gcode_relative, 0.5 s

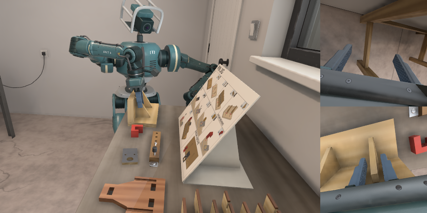R 548 -87 922, 4 15 -99, 95 -30 -1, 30. L 300 322 639, 49 10 -87, 83 -36 43, 88. Base. Camera 1361 -238 1240, -89 26 -37, 27 96 5

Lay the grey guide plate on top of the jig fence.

T1 G91 G1 X-2.2 Y-4.4 Z38.0 A-0.2 B-0.4 C0.5 S30.2
